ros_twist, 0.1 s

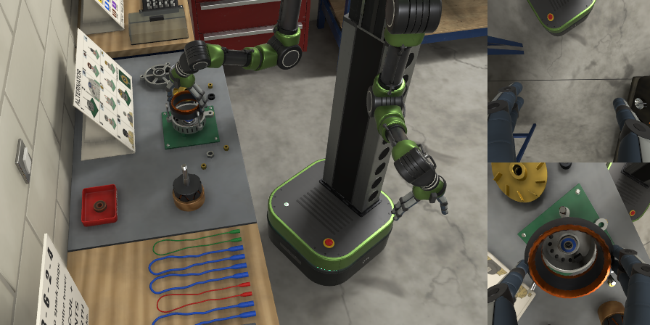R 466 -348 129, -1 1 -100, -49 87 2, 116, tips 0 -66 146, 12 67 147, -12 67 147. L 199 480 101, 0 0 -100, -81 59 0, 126, tips 0 75 145, 12 -74 147, -12 -74 147. Base. Camera 1175 893 1439, -40 -52 -76, -77 63 -3

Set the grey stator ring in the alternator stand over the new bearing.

right_twist: {linear: {x: 0.001, y: -0.004, z: -0.056}, angular: {x: 0.00, y: 0.00, z: 0.00}}
right_gripper: {position: 0.101}
right_thumb: {thumb_x: 0.000, thumb_y: 0.000, thumb_z: 0.000}
right_index: {index_x: 0.000, index_y: 0.000, index_z: 0.000}
right_middle: {middle_x: 0.000, middle_y: 0.000, middle_z: 0.000}
left_twist: {linear: {x: 0.000, y: 0.000, z: 0.000}, angular: {x: 0.00, y: 0.00, z: 0.00}}
left_gripper: {position: 0.126}
left_thumb: {thumb_x: 0.000, thumb_y: 0.000, thumb_z: 0.000}
left_index: {index_x: 0.000, index_y: 0.000, index_z: 0.000}
left_middle: {middle_x: 0.000, middle_y: 0.000, middle_z: 0.000}
cmd_vel: {linear: {x: 0.000, y: 0.000}, angular: {z: 0.00}}
